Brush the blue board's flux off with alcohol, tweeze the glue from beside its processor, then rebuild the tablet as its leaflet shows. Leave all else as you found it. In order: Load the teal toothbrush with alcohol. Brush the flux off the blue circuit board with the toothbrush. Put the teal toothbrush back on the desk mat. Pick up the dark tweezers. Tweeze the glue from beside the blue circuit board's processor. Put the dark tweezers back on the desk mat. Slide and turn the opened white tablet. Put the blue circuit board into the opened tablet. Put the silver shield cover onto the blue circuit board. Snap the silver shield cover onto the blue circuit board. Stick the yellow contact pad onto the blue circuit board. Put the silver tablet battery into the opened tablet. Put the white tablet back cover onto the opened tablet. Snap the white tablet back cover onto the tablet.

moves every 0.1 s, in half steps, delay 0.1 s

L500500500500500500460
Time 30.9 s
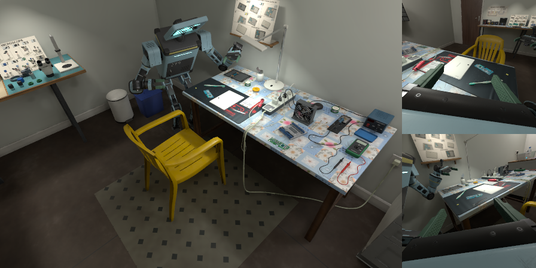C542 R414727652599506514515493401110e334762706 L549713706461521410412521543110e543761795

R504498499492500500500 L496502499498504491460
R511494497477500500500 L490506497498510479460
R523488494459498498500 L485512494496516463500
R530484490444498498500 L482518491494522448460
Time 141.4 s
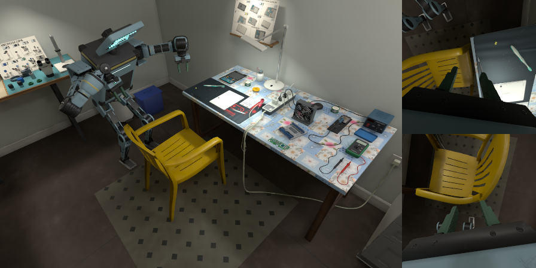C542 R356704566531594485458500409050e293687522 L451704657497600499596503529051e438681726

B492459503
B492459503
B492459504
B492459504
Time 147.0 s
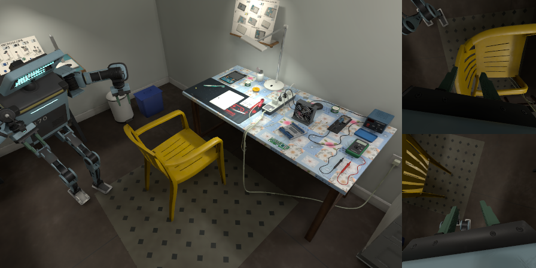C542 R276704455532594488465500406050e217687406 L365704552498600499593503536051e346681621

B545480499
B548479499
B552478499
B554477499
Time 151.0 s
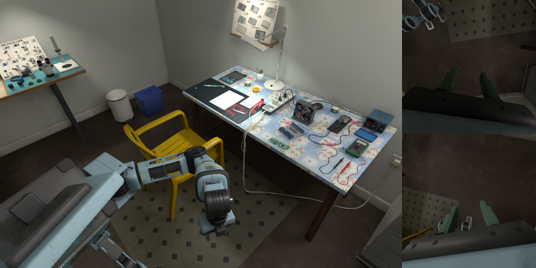C542 R409704242532594487461500408050e348687195 L501704336497600499594503533051e485681404

hold
B502501501
B503503502
B505505502
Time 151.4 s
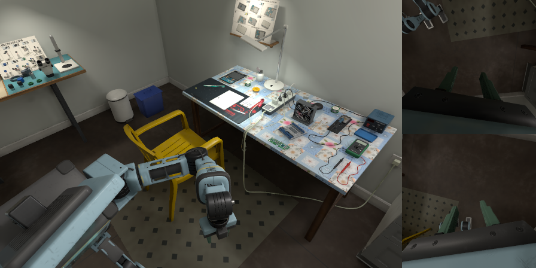C542 R410704240532594487461500408050e349687194 L502704334498600499594503533051e486681403

B507507503
B509509504
B511511505
B512512506
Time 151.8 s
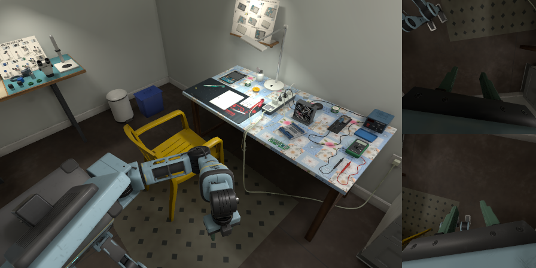C542 R415704242532594487462500408050e354687195 L506704336498600499594503534051e490681405

B514514508
B516517509
B518519509
B520520510
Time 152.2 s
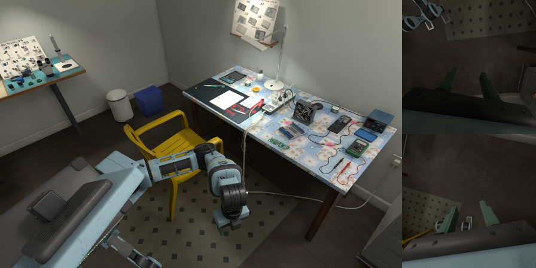C542 R426704245532594488464500407050e366687196 L515704341498600499593502536051e496681410

B521522511
B523523511
B524525512
B526527513
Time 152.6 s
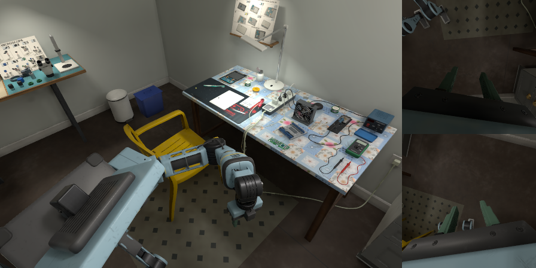C542 R442704250533594489467500406050e384687199 L528704349498600499592503539051e507681417

B527529514
B528530515
B530531516
B531532516
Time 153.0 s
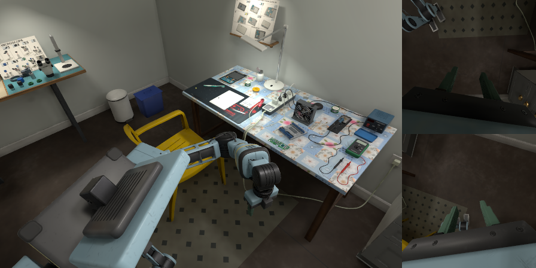C542 R462704257533594490471500404050e406687204 L544704360498600499590503543051e520681427

B532534516
B533535517
B535536518
B536537518
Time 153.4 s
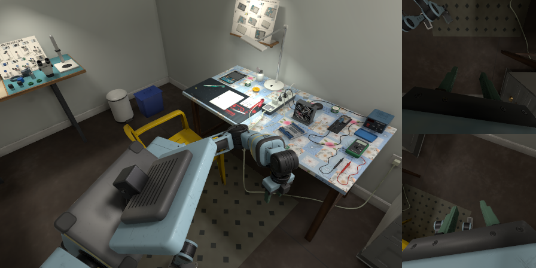C542 R486704267533594492476500403050e433687212 L562704374498600499588503547051e535681439

B536538518
B536539519
B537539519
B538540520
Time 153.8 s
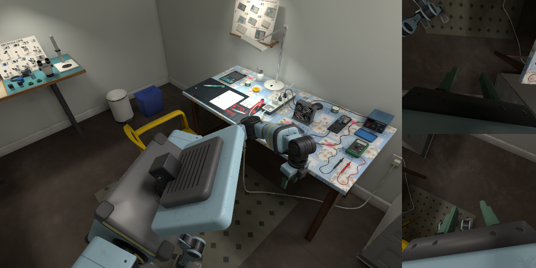C542 R512704279534594494481500402050e462687221 L582704390498600499585503552051e552681454

B539540520
B539541520
B539541520
B539541520
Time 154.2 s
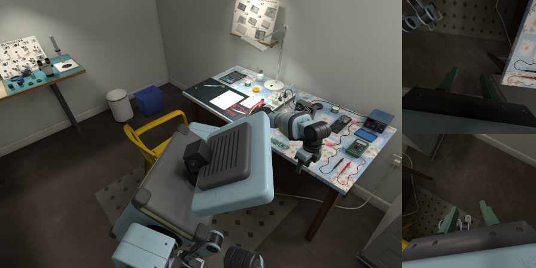C542 R539704294534594496487500401050e493687233 L603704409498600499582503557051e568681471

B539541520
B539542520
B539541520
B539541520
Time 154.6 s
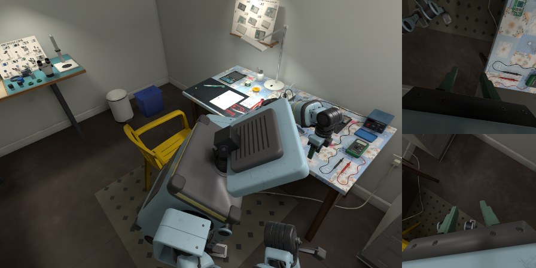C542 R566704311534594498493500400050e523687247 L622704430498600498578503562051e584681490

B539541520
B538540520
B538540520
B537539519
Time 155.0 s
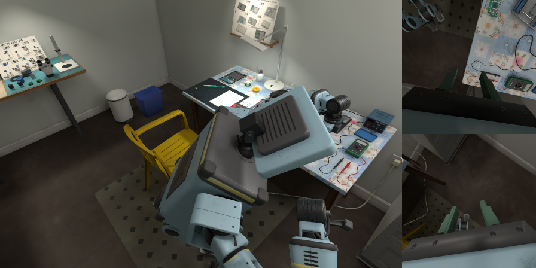C542 R591704329534594500500500400050e552687263 L640704451498600498574503567051e598681509

B537538518
B536538518
B535537518
B534536518
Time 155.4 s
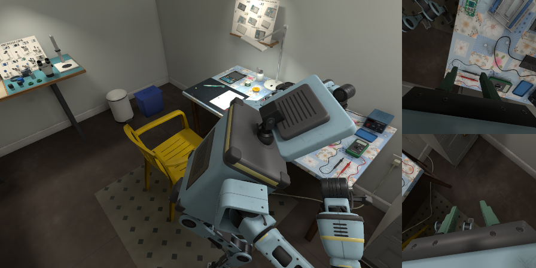C542 R614704348534594502505500400050e579687279 L656704472498600498570503571051e611681527

B533535517
B532533516
B531532516
B530531516
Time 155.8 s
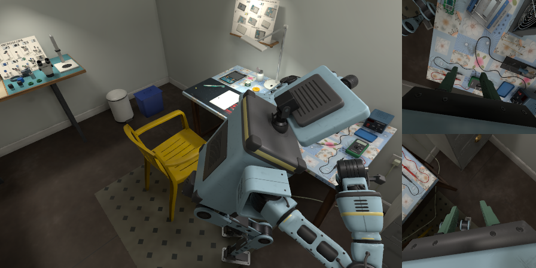C542 R634704366534594504510500401050e603687296 L669704493498600498567503574051e621681545

B528530515
B527528514
B525526513
B524525512
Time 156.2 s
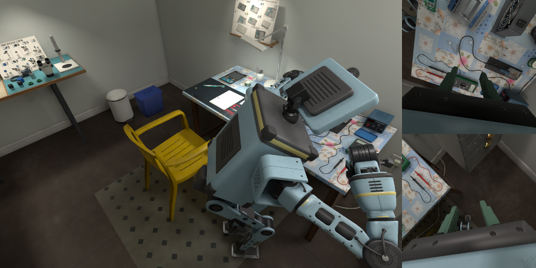C542 R650704382534594505515500401050e622687311 L680704510498600498563503577051e629681561

B523523511
B521522510
B519520510
B517518509
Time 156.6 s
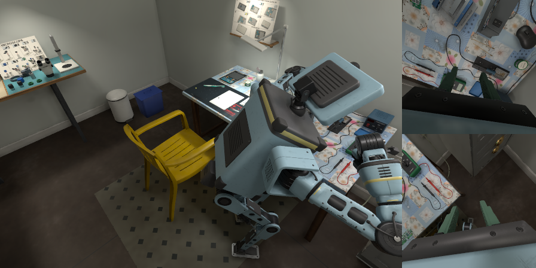C542 R663704396534594506518500402050e637687323 L688704525498600498560503580051e636681573

B516516508
B514514507
B512512506
B510510505
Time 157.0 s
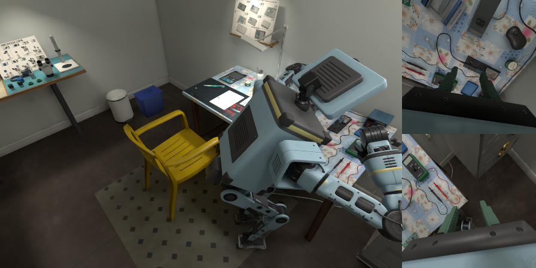C542 R671704405534594507521500402050e647687332 L693704535498600498558503581051e640681582

B508509504
B506507503
B504504502
B502502502
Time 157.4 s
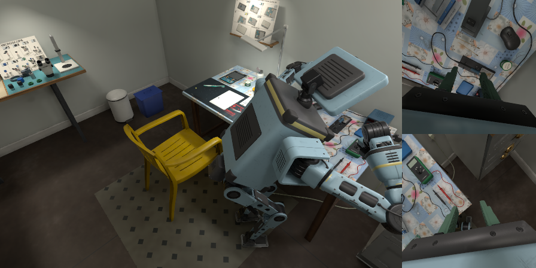C542 R675704411534594508522500402050e652687337 L695704540498600498557503582051e642681587

hold
hold
hold
hold
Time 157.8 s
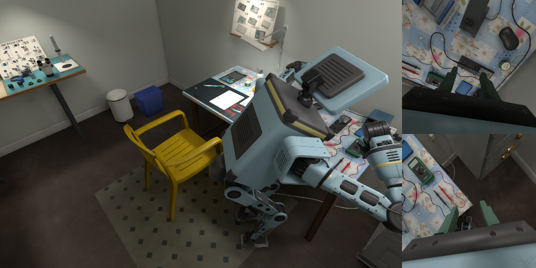C542 R676704411534594508523500403050e653687338 L695704541498600498557503582051e642681588

L497508516e484494512
L494518536e471488521
L490528562e451490533
L487538582500498500500e441498537
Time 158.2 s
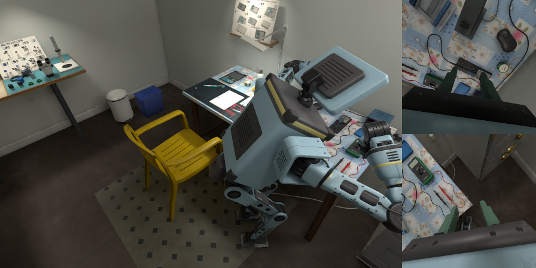C542 R676704411534594508522500403050e653687338 L695707546498600498557503582051e638679590

L484546597e435508537
L482552605e432512534
L482554611
L483552610
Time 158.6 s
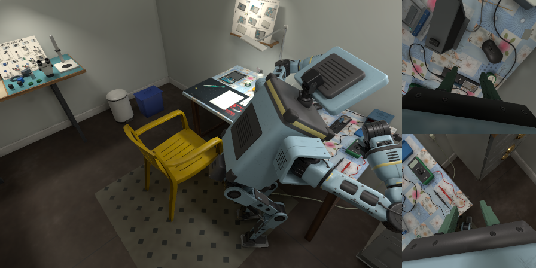C542 R676704411534594508522500403050e653687338 L691717568498600498556503583051e625680598

L483552610501498498500
L481552609
L481552609502498501500
L483554608502498501500
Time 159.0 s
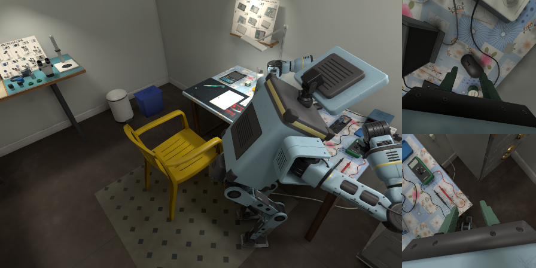C542 R676704411534594508523500403050e653687338 L687729592499600498556503583051e613683602

L484556597
L486560583
L489562557
L495562532
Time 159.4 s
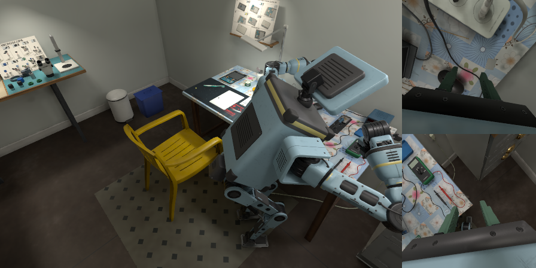C542 R676704411534594508523500403050e653687338 L684742612499600498555503584051e609685603

L499552512
L499540504
L500522500
hold
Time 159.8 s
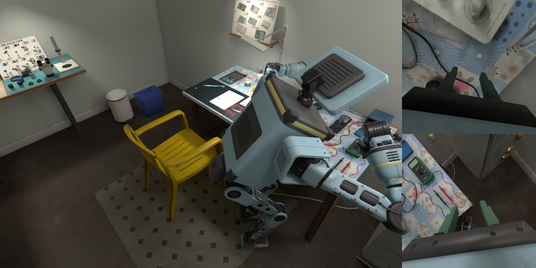C542 R676704411534594508522500403050e653687338 L684752615499600498555502583051e609687603

L500500500
L500500500
L500502500
L502510499500498500500
L504518499500496500500
L506522502
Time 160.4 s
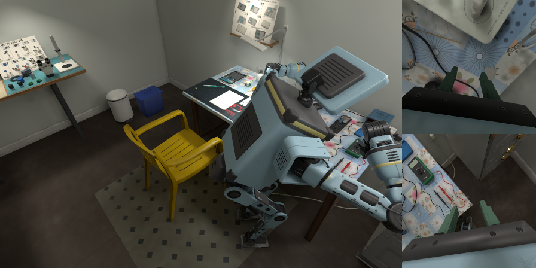C542 R676704411534594508523500403050e653687338 L684753614499600498554502584051e609687603

L506520502500498500500
L504512499
hold
hold
